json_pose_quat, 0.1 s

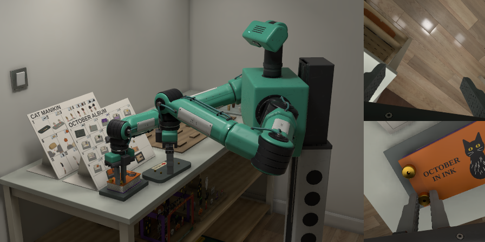R 650 153 69, 1 1 -100, -72 -69 -2, 16. L 457 407 251, 0 0 -100, 0 100 0, 110. Base. Camera 453 1839 876, -2 -95 -32, -100 2 0
{"right": {"position": [0.650, 0.153, 0.069], "rotation": [0.008, -0.920, 0.392, -0.003], "gripper": 0.016}, "left": {"position": [0.457, 0.407, 0.251], "rotation": [0.001, 0.000, -1.000, 0.001], "gripper": 0.110}, "base": [0.000, 0.000, 0.000]}

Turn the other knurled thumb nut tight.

{"right": {"position": [0.649, 0.152, 0.067], "rotation": [0.002, -0.803, 0.596, -0.001], "gripper": 0.011}, "left": {"rotation": [0.001, 0.000, -1.000, 0.000]}}
